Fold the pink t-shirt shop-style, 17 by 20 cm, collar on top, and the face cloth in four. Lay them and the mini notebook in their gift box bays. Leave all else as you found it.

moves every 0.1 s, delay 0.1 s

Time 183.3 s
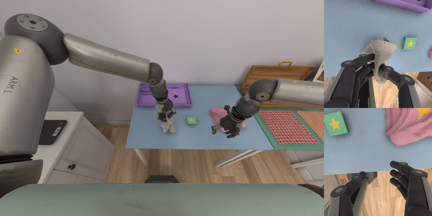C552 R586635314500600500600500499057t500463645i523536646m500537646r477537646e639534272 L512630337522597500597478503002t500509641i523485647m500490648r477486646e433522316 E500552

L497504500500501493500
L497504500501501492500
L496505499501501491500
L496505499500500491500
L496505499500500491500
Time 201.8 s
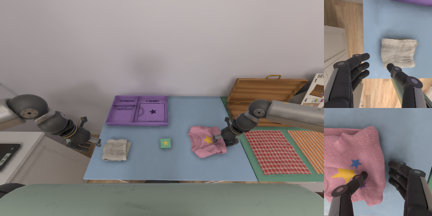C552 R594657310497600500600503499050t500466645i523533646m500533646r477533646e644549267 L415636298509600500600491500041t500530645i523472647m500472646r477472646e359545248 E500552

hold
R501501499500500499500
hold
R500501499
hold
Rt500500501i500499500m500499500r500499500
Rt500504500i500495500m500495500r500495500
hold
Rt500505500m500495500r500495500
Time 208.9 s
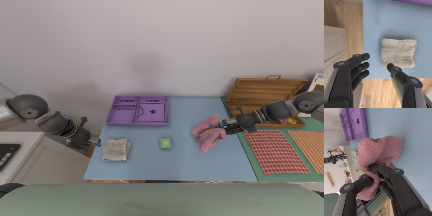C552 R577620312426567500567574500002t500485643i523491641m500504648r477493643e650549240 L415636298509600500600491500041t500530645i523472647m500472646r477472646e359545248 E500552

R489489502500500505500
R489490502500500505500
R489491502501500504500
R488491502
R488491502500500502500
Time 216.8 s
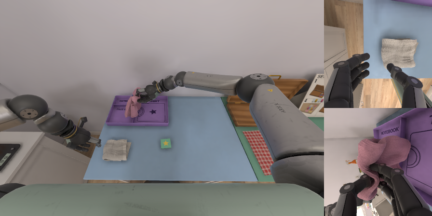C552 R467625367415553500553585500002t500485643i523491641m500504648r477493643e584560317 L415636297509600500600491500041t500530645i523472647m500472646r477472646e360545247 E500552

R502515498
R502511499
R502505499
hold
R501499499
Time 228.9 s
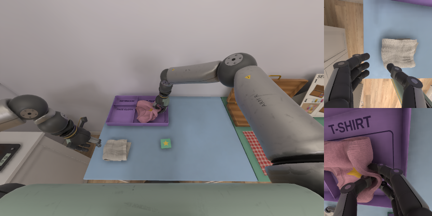C552 R501652366484599500599516493001t500487643i523490641m500505648r477493643e562543320 L415636297509600500600491500041t500530645i523472647m500472646r477472646e360545247 E500552

R502499497499506499500
R503499497499506499500
R503499497499506499500
R503499497499506499500
R503499497499505499500
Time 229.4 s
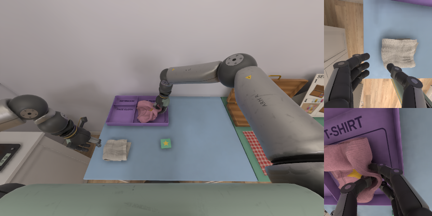C552 R502652365486599500597514482001t500487643i523490641m500505648r477493643e562544320 L415636297509600500600491500041t500530645i523472647m500472646r477472646e360545247 E500552

R502499497500505499500
R502499497500504499500
R502499498500503499500
hold
hold
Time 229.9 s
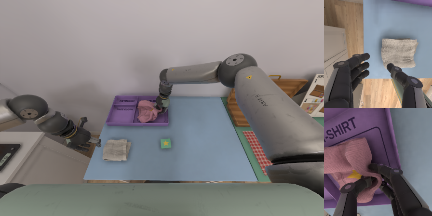C552 R503652364488599500596512476001t500487643i523490641m500505648r477493643e562544320 L415636297509600500600491500041t500530645i523472647m500472646r477472646e360545247 E500552

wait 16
R501499499500499500500t500517492i500501500m500484492r500497498
R501498499500498500500t500506497i500514504m500497496r500510502
R500497499500497500500t500493501i500527505m500512498r500522503
R500497499500497500500t500488502i500530505m500512498r500526503
R501498500501497500500t500485503i500526503m500517499r500524502
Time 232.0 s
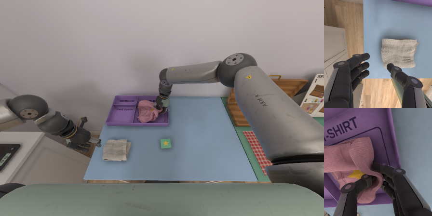C552 R503652364488599500597512479006t500486642i523505645m500510647r477505645e561543320 L415636297509600500600491500041t500530645i523472647m500472646r477472646e360545247 E500552

R501498500501497500500t500490502i500513501m500512500
R501497499t500496501m500507500r500507500
R501497499500498500500m500502500r500502500
R501498499500497500500
R500498499501497501500
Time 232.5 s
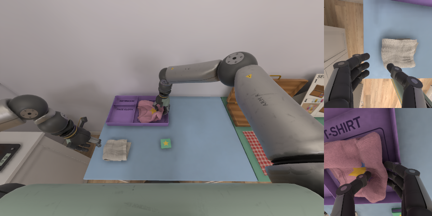C552 R503651365488599500598512483031t500475645i523523647m500523646r477523646e561542320 L415636297509600500600491500041t500530645i523472647m500472646r477472646e360545247 E500552

R500498499
R501498500500499500500
hold
R501499499
Rt500498500i500502500m500502500r500502500
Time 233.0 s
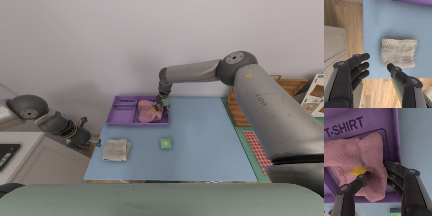C552 R503651365488599500598512486031t500475645i523523647m500523646r477523646e561542320 L415636297509600500600491500041t500530645i523472647m500472646r477472646e360545247 E500552

R501497499t500495500i500505500m500505500r500505500
R501494499t500492500i500507500m500507500r500508500
R502491499i500506500m500506500
R502490499500499500500
R502489498
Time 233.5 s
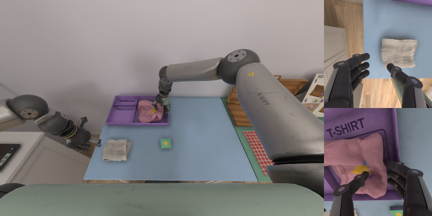C552 R503648365488599500598512486044t500469645i523530647m500530647r477530646e562541320 L415636297509600500600491500041t500530645i523472647m500472646r477472646e360545247 E500552

R502488498500499500500
R503487499501499500500
R503486499
R503486498500498500500
R504486498
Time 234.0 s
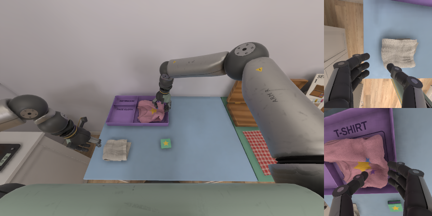C552 R504642365488599500599512488046t500467645i523531647m500531647r477531646e564536320 L415636297509600500600491500041t500530645i523472647m500472646r477472646e360545247 E500552

R505487498
R505489498500499500500
R505491498500498500500
R506493498
R507494497500499499500
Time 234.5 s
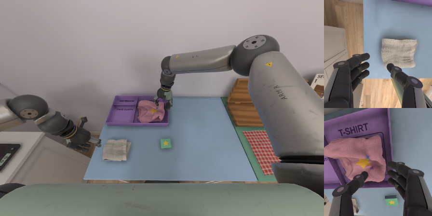C552 R506636364488599500599512491046t500467645i523531647m500531647r477531646e567531319 L415636297509600500600491500041t500530645i523472647m500472646r477472646e360545247 E500552

R508494497
R508494496500499499500
R509494495500499499500
R510495494500499498500
R511496495500499498500
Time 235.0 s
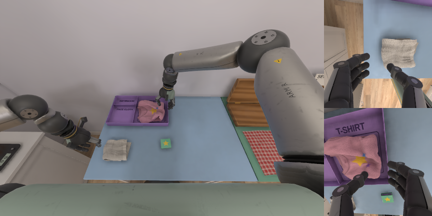C552 R510634363490600500599510493046t500467645i523531647m500531647r477531646e569529318 L415636297509600500600491500041t500530645i523472647m500472646r477472646e360545247 E500552

R512496494
R513496494500499499500
R513496493
R514497493501499499500
R513498493501499498500
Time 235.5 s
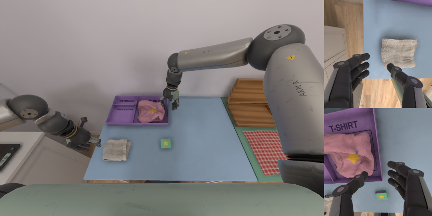C552 R517632360493600500600507495046t500467645i523531647m500531647r477531646e575526317 L415636297509600500600491500041t500530645i523472647m500472646r477472646e360545247 E500552

R512498493500499498500
R509498494
R508499496500499500500
hold
R502499498
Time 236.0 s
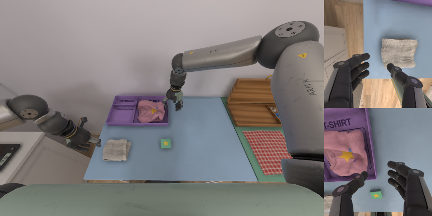C552 R521631358495600500600505496046t500467645i523531647m500531647r477531646e579525316 L415636297509600500600491500041t500530645i523472647m500472646r477472646e360545247 E500552

hold
hold
R503499498500503500500t500498500i500502500m500502500r500501500 L503497504500497500500t500502500i500498500m500498500r500498500
R506499497500506500500t500495500i500505500m500505500r500505500 L505496510500494500500t500505500i500494500m500495500r500494500
R508499496500509499500t500492500i500509500m500509500r500508500 L507495516499491501500t500508500i500491500m500491500r500491500
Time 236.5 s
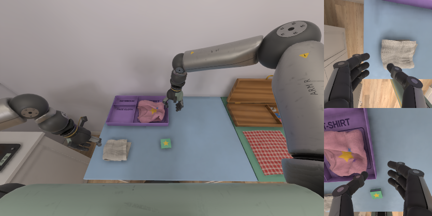C552 R522631357495600500600505492049t500466645i523532647m500532646r477532646e580525316 L416636300509600500599491504043t500531645i523471647m500470646r477471646e361543250 E500552

R509499495499511499500t500489500i500511500m500511500r500511500 L509494519499488501500t500508500i500491500m500492500r500491500e506491526
R510498494499513499500t500488500i500512500m500512500r500512500 L511493523499486501500i500494500e507494528
R511498493500515499500t500489500i500510500m500510500r500510500 L511494524499485501500t500504500m500497500e510491530
R511498493500515499500 L512493526500485501500
R511498493499515499500e507499498 L513493526500484500500
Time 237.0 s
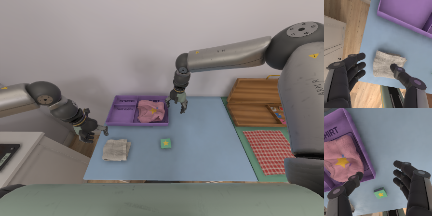C552 R527630354497600501595503468077t500453645i523547647m500547647r477546646e585525315 L421632312507600500595493530059t500539645i523462647m500463646r477462646e365537265 E500552

R510498494499515499500 L513494525499484500500
R510498494500515499500r500501500 L512495525499485501500
R510499494500515499500 L513496525499485501500
R510499494499515499500 L514496525499484501500
R510499494499515499500 L514496525499484501500
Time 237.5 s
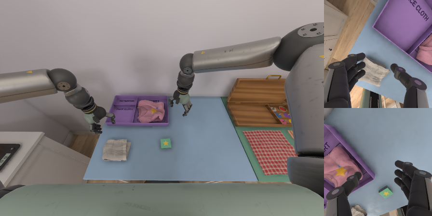C552 R532630351499600500582501443079t500451645i523548647m500548647r477548646e589525313 L427631326506600500582495556059t500539645i523462647m500462646r477462646e373533279 E500552

R510499494500515499500 L514497524499485501500
R509499494500514499500 L515498524500486501500
R508499494500513500500 L515498524500486501500
R508499495500512500500 L515499524500487501500e521493523
R509500495500512500500 L515499524500488501500e522492522
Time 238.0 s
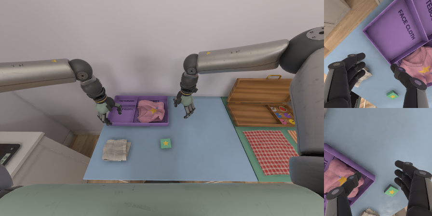C552 R536630349500600500564500423079t500451645i523548647m500548647r477548646e594526312 L435630340505600500565497576059t500539645i523462647m500462646r477462646e383531292 E500552

R508500494500512500500 L515499524500489501500e524495522
R508499494500511500500 L516500523500489501500
R508498495500511500500 L516500523501488500500
R508499495500512500500 L516501523501488500500
R507500495500512500500 L517501523500488501500
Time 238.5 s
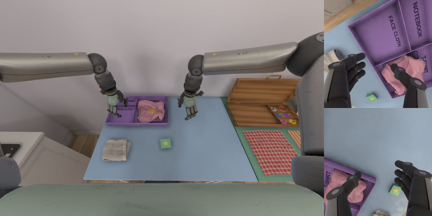C552 R540630346500600500546500411079t500451645i523548647m500548647r477548646e598527310 L443631353503600501546498589059t500539645i523462647m500462646r477462646e395530302 E500552

R507500495500512500500 L518501523500488501500
R507499495500511500500 L518501523500489501500
R507499495500511500500 L518501523500489501500
R506499495500512500500 L518502522500488501500
R506500495500512500500 L518502523500488501500
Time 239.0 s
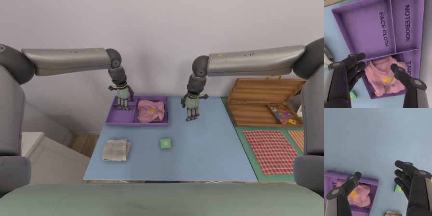C552 R544630344500600500525500403079t500451645i523548647m500548647r477548646e602529309 L452632366501600500526500597059t500539645i523462647m500462646r477462646e409533311 E500552

R506499495500511500500 L518503522500489500500
R506499495499511500500e504500498 L519503522501489500500
R505499496500511500500e504499498 L518504520501489501500
R504499497500510500500 L516503517500490501500
R503499497500508500500 L512503513500492501500
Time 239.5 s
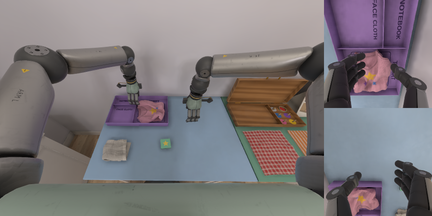C552 R546630342500600500505500400079t500451645i523548647m500548647r477548646e605529307 L462634378500600500505500600059t500539645i523462647m500462646r477462646e426538318 E500552

R502500497500505500500 L509502510501495500500
R501499497500503500500 L505500505501497500500
R500499498500501500500
L499499498500500500500
hold
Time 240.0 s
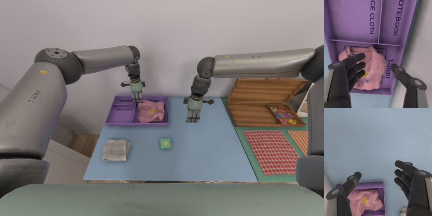C552 R547630342500600500500500400079t500451645i523548647m500548647r477548646e606530307 L464635381500600500500500600059t500539645i523462647m500462646r477462646e431539319 E500552

L499500499
hold
R499499499
hold
R499499499
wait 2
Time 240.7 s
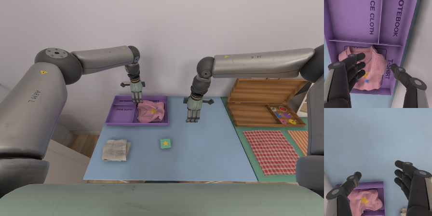C552 R547630342500600500500500400079t500451645i523548647m500548647r477548646e606530307 L464635381500600500500500600059t500539645i523462647m500462646r477462646e431539319 E500552

L500504498502500500500
L500510498504500500500
L501517497505500500500
L501522497507500500500
L501525497508500500500
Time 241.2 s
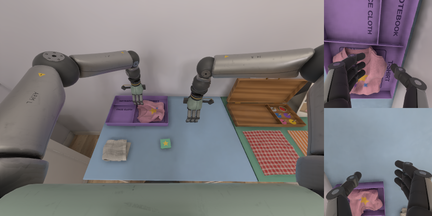C552 R547630342500600500500500400079t500451645i523548647m500548647r477548646e606530307 L465642381500600507500493600059t500539645i523462647m500462646r477462646e427543318 E500552

L500525497508500500500
L500519497506500499500
L500513497504500499500
L501505499503500500500
hold
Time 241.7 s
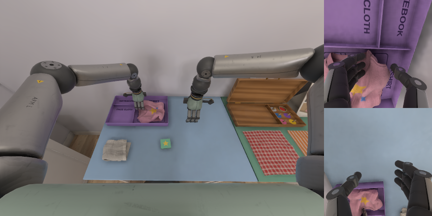C552 R547630342500600500500500400079t500451645i523548647m500548647r477548646e606530307 L465652380500599517500483599059t500539645i523462647m500462646r477462646e422548317 E500552

L500499499
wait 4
L499499499
hold
hold
hold
Lt500496500i500503500m500503500r500503500
Lt500495500i500505500m500505500r500505500
Lt500495500
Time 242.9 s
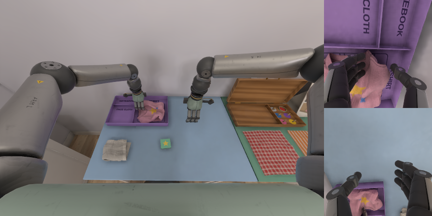C552 R547630342500600500500500400079t500451645i523548647m500548647r477548646e606530307 L465652381500598517500483598057t500538645i523463647m500463646r477463646e422548317 E500552

Lt500495500i500505500m500505500r500505500
Lt500495500i500505500m500505500r500505500
Lt500495500i500505500m500505500r500505500
Lt500495500i500505500m500505500r500505500
Lt500495500i500505500m500505500r500505500
